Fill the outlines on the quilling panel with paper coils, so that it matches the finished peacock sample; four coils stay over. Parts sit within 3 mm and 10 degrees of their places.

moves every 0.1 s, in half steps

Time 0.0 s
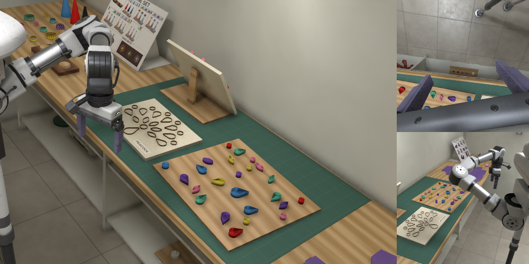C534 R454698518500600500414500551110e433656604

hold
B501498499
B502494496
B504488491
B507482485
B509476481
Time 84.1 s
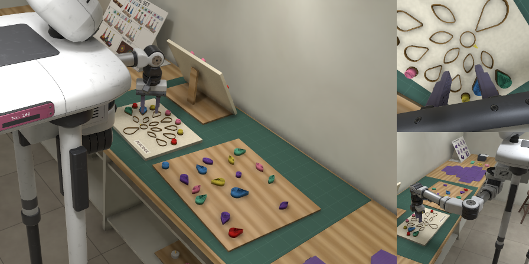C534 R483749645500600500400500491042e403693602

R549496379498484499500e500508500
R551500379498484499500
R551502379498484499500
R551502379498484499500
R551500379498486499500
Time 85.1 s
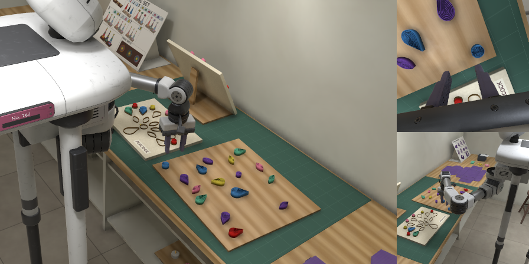C534 R508749584499600500407500464042e422693610

R541512401498486499500
R533514420499488498500
R525516441499490498500
R515516461498492499500
R510514480500494500500
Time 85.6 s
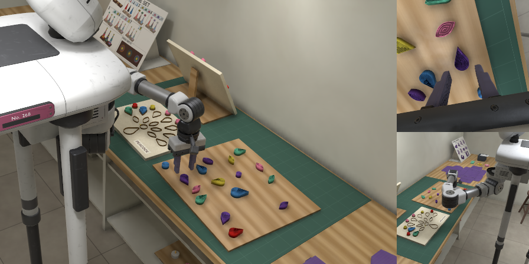C534 R516753565500600500411500455042e440694613

R505510491
hold
hold
hold
R502510501e500516500
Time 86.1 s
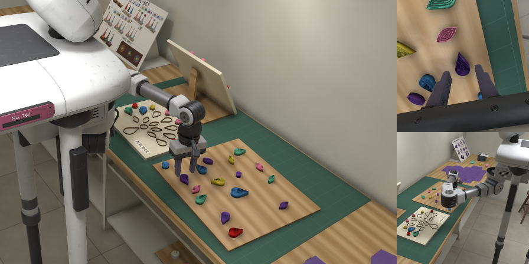C534 R517754564500600500411500454042e441695613

R502518501e500520500
R500522500e502514499
R500520500500498500500
R500514500
R500510500500500500482
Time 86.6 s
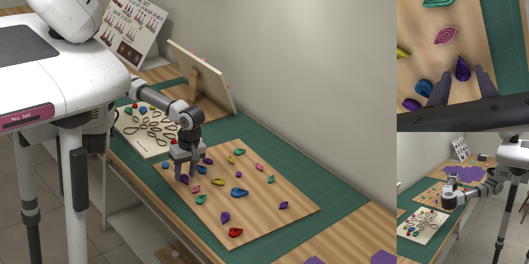C534 R517759564500600500412500453042e441698613

R500506500
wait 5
R500502500500500500496
hold
R500500500
hold
R500494500
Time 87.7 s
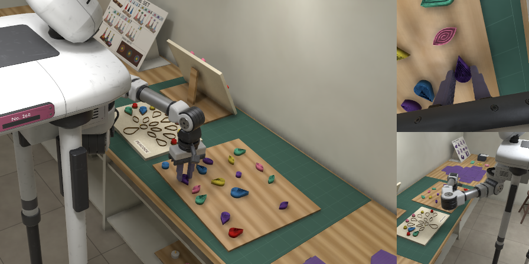C534 R517760564500600500412500453027e441699613

R500484500
R498472506500502500500
R495466517500506500500
R490464537500510500500
R484468558500516500500
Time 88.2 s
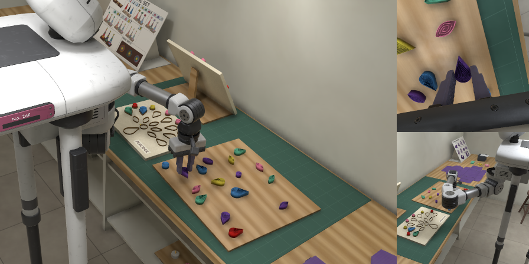C534 R516753567500600500410500457027e438695613

R477476581500522500500
R471486602499528502500
R467492615499532502500
R466496619500532500500
R466498619502532501500
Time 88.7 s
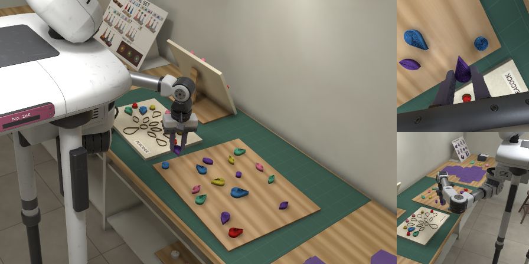C534 R508749593500600499402500480027e420693609

R466500617502532501500
R466502617502532501500e464506488
R466502619502532501500e471506492
R466500619502534501500e481504493
R466500617500534500500
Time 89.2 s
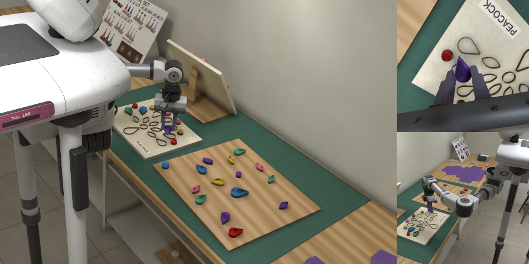C534 R499749623500600500400500508027e411694606

R466500617500532500500
R466500617502532501500
R471502610502532501500
R474504599502530501500
R479506579502526501500
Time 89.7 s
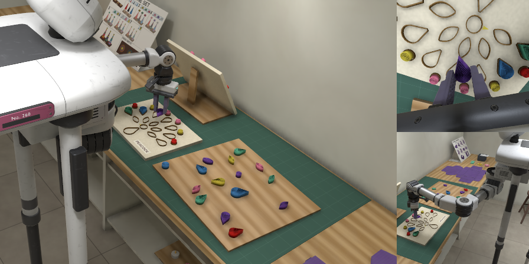C534 R491750651500600499406500535027e413694607

R485508558502520499500
R493512538501514498500
R496514522500508500500
R497514510
R499512504502502501500
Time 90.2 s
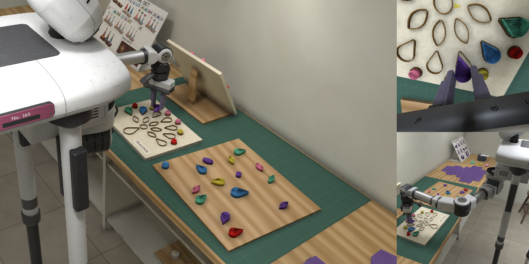C534 R488752661500600499411500545027e415695608

R499510502
hold
hold
hold
R502504501
R502512501
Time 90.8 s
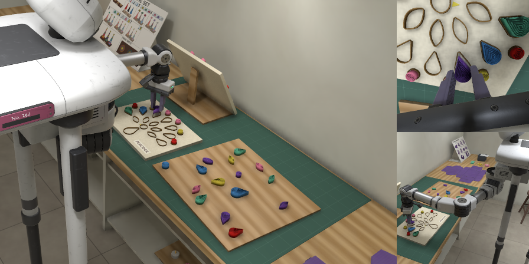C534 R488754661500600500411500546027e415696608

R502516501
R500516500
R500514500
R500514500
hold
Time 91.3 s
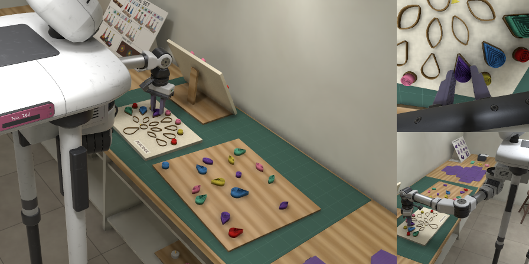C534 R488758661500600500411500546027e415697608

hold
hold
R500500500500500500510
R500500500500500500507
hold
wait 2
